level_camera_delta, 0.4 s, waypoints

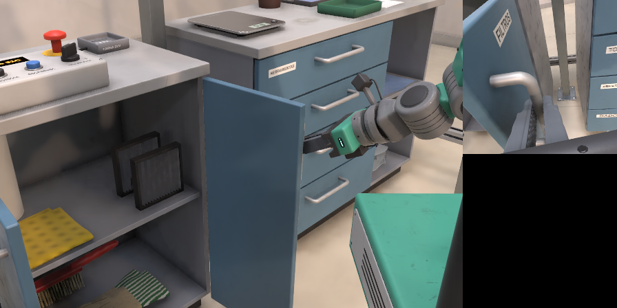R 127 436 873, -71 50 50, 57 -1 82, 12. Camera 995, 0 46 89, 100 1 0

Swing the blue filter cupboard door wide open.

R501500500500500500515
